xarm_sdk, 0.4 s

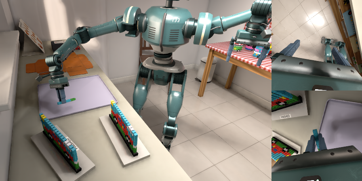R 558 -410 84, 30 30 -91, -28 -88 -38, 13. L 348 391 361, 0 0 -100, 0 -100 0, 110. Base. Camera 1187 164 628, -82 -24 -51, -31 95 4
right.set_servo_cartesian([558.3, -410.2, 84.4, -157.3, -10.7, -21.7])
right.set_gripper_position(103)
left.set_servo_cartesian([348.1, 391.1, 361.3, 180.0, 0.0, 0.0])
left.set_gripper_position(850)
base.move(0.0, 0.0, 0.0)

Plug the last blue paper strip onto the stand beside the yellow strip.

right.set_servo_cartesian([530.2, -372.6, 112.1, -142.9, -35.0, -7.9])
right.set_gripper_position(65)
left.set_servo_cartesian([348.2, 391.1, 361.2, 180.0, 0.0, 0.0])
base.move(0.1, 0.0, 0.0)
